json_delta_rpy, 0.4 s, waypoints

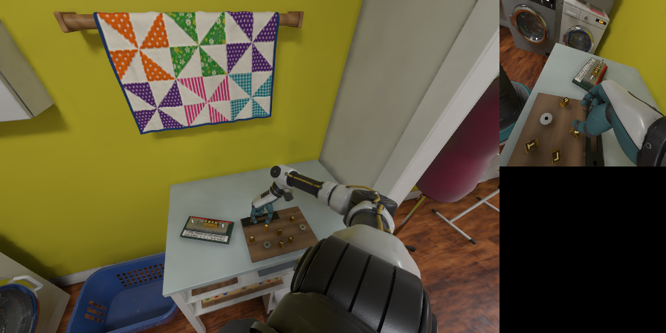R 324 -470 90, -18 23 -96, 77 64 1, 20, tips 15 22 125, 15 71 126, 6 43 74, -10 40 66, -21 39 60. Base. Head -50 39. Camera 46 -72 770, 51 -59 -63, -76 -65 0

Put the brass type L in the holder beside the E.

{"arm": {"position": {"x": -52.4, "y": -35.1, "z": -4.6}, "rotation": {"roll": 0.2, "pitch": 0.5, "yaw": 26.7}, "thumb": {"thumb_x": -0.1, "thumb_y": -0.3, "thumb_z": -0.1}, "index": {"index_x": -0.4, "index_y": 0.5, "index_z": 0.1}, "middle": {"middle_x": -0.1, "middle_y": 0.0, "middle_z": -0.4}, "ring": {"ring_x": -0.1, "ring_y": 0.3, "ring_z": -0.9}, "little": {"little_x": 0.2, "little_y": 0.0, "little_z": 0.1}}, "base": {"forward": 0.1, "left": 0.0, "turn_left": 0.0}}
